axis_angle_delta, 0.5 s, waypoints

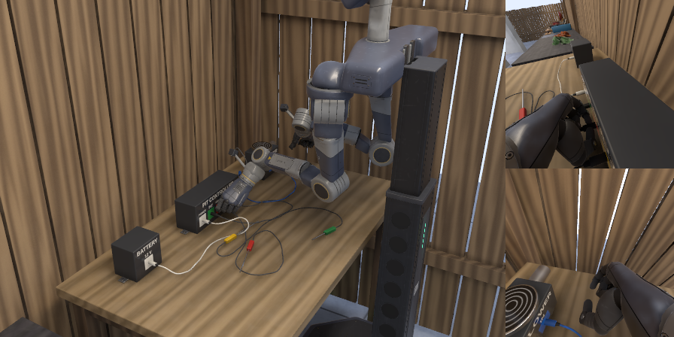R 415 -261 132, 46 -8 -88, -17 -98 0, 11, tips 17 29 106, 17 66 108, 7 43 74, -10 40 66, -21 39 59. L 493 158 33, 47 2 -88, 5 -100 0, 1, tips 17 -35 106, 19 -56 109, 7 -45 63, -10 -43 56, -22 -41 51. Base. Camera -503 1583 1048, 47 -77 -44, -86 -51 -1

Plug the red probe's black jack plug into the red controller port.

right position: 0.0 0.0 0.0; gripper: 1.1; index: 0.0 0.0 0.0; middle: 0.0 0.0 0.0; ring: 0.0 0.0 0.0; little: 0.0 0.0 -0.1
left position: -2.1 -0.1 -0.3; rotation: -0.16 -0.35 -0.92 0.1; gripper: 1.1; thumb: 0.0 0.7 0.0; index: -0.2 -0.9 -0.1; middle: 0.0 0.1 0.6; ring: 0.0 0.2 0.6; little: 0.1 0.2 0.5
